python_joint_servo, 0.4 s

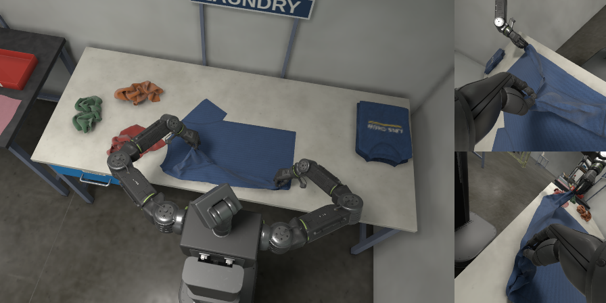R joints 86 61 -114 100 125 -51 -70, 419 -225 871, -14 -1 -99, 0 100 -1, 0, tips 17 42 102, 19 52 107, 4 44 105, -10 40 102, -24 42 92. L joints 80 58 -88 91 118 -65 -67, 504 228 958, 1 0 -100, 0 100 0, 0, tips 14 -45 99, 20 -53 106, 2 -47 104, -10 -43 102, -24 -45 92. Torso joints 744. Base. Camera -251 -48 2467, 45 6 -89, 18 -98 2
right.servo_j([1.494, 1.073, -1.982, 1.743, 2.182, -0.893, -1.227])
right.gripper.move(0.000)
right.move_thumb(0.017, 0.042, 0.102)
right.move_index(0.019, 0.052, 0.107)
right.move_middle(0.004, 0.044, 0.105)
right.move_ring(-0.010, 0.040, 0.102)
right.move_little(-0.024, 0.042, 0.092)
left.servo_j([1.397, 1.019, -1.539, 1.585, 2.062, -1.136, -1.174])
left.gripper.move(0.000)
left.move_thumb(0.014, -0.045, 0.099)
left.move_index(0.020, -0.053, 0.106)
left.move_middle(0.002, -0.047, 0.104)
left.move_ring(-0.010, -0.043, 0.102)
left.move_little(-0.024, -0.045, 0.092)
torso.move(0.744)
base.move(0.000, 0.000, 0.000)

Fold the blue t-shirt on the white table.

right.servo_j([1.444, 0.971, -1.950, 1.566, 2.264, -0.980, -1.280])
right.move_thumb(0.018, 0.069, 0.083)
right.move_index(0.016, 0.025, 0.094)
right.move_middle(0.004, 0.035, 0.099)
right.move_ring(-0.010, 0.041, 0.102)
left.servo_j([1.323, 0.870, -1.520, 1.331, 2.061, -1.113, -1.323])
left.move_thumb(0.018, -0.066, 0.085)
left.move_index(0.016, -0.028, 0.095)
left.move_middle(0.004, -0.040, 0.100)
